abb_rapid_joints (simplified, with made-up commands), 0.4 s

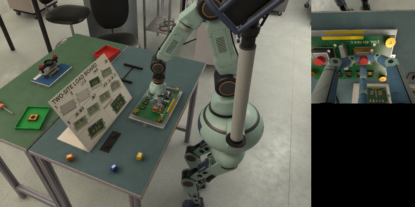R joints -5 6 138 -2 28 -42, 296 29 75, 0 0 -100, 66 75 0, 25, tips 0 -19 146, 19 11 146, -18 10 146. Torso joints 275. Base. Camera 106 986 987, 15 -71 -68, -98 -21 1
MoveAbsJ [-5.3,6.3,137.8,-1.6,28.2,-42.1], v10, fine, tool0;
g_MoveTo 24.5;
Set_thumb [0.0,-18.8,145.8];
Set_index [18.7,10.6,145.9];
Set_middle [-17.7,10.4,145.8];
Set_torso [274.7];
Set_base [0.0,0.0,0.0];

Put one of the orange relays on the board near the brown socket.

MoveAbsJ [-5.3,3.1,136.8,-1.4,32.5,-42.2], v60, fine, tool0;
g_MoveTo 29.8;
Set_thumb [0.0,-23.1,146.7];
Set_index [20.1,11.8,147.0];
Set_middle [-20.1,11.8,146.8];
Set_base [-0.1,0.0,0.0];
